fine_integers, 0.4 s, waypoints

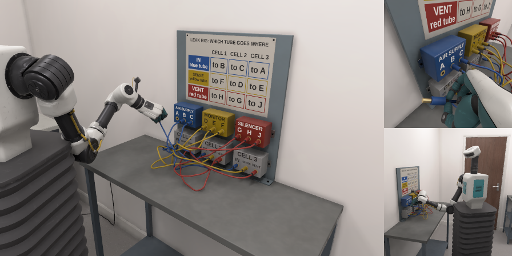R 563 -287 194, 59 0 -80, 0 -100 0, 0, tips 16 36 107, 19 55 108, 7 45 63, -11 43 56, -22 41 51. Base. Camera -641 -739 636, 91 22 -36, 24 -97 1
56304,-28686,19380,-29820,19,-9825,0,1557,3635,10662,1878,5464,10769,677,4490,6297,-1057,4314,5587,-2190,4148,5104,0,0,0

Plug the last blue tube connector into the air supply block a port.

56255,-29003,19211,-29914,414,-9784,0,1826,4576,10167,2062,4625,10317,675,4489,6240,-1079,4328,5577,-2143,4151,5106,-6,-19,3
